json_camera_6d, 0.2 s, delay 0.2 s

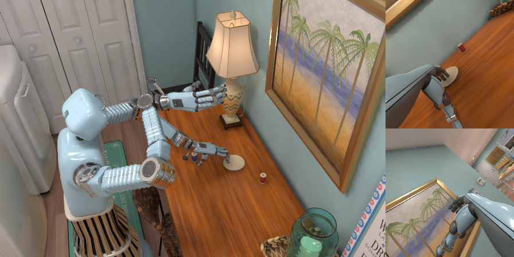R 63 -157 1339, 70 -51 49, 66 23 -71, 108, tips 16 23 126, 25 155 127, 7 155 127, -11 156 122, -28 156 103. L 108 185 1928, 6 75 65, -99 12 -5, 108, tips 16 -9 119, 25 -170 118, 6 -167 119, -11 -171 113, -28 -167 90. Camera 1431, -5 -76 -65
{"right": {"position": [0.063, -0.157, 1.339], "rotation": [-0.252, -0.830, -0.497, 0.664, 0.226, -0.713], "gripper": 0.108, "thumb": [0.016, 0.023, 0.126], "index": [0.025, 0.155, 0.127], "middle": [0.007, 0.155, 0.127], "ring": [-0.011, 0.156, 0.122], "little": [-0.028, 0.156, 0.103]}, "left": {"position": [0.108, 0.185, 1.928], "rotation": [0.120, 0.644, -0.755, -0.991, 0.123, -0.053], "gripper": 0.108, "thumb": [0.016, -0.009, 0.119], "index": [0.025, -0.170, 0.118], "middle": [0.006, -0.167, 0.119], "ring": [-0.011, -0.171, 0.113], "little": [-0.028, -0.167, 0.090]}}

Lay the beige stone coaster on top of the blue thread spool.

{"right": {"position": [0.063, -0.156, 1.339], "rotation": [-0.252, -0.830, -0.497, 0.663, 0.226, -0.713], "gripper": 0.108, "thumb": [0.016, 0.023, 0.126], "index": [0.025, 0.155, 0.127], "middle": [0.007, 0.155, 0.127], "ring": [-0.011, 0.156, 0.122], "little": [-0.028, 0.156, 0.103]}, "left": {"position": [0.163, 0.163, 1.917], "rotation": [0.119, 0.646, -0.754, -0.991, 0.127, -0.048], "gripper": 0.108, "thumb": [0.016, -0.009, 0.119], "index": [0.025, -0.170, 0.118], "middle": [0.006, -0.170, 0.118], "ring": [-0.011, -0.171, 0.112], "little": [-0.028, -0.168, 0.090]}}
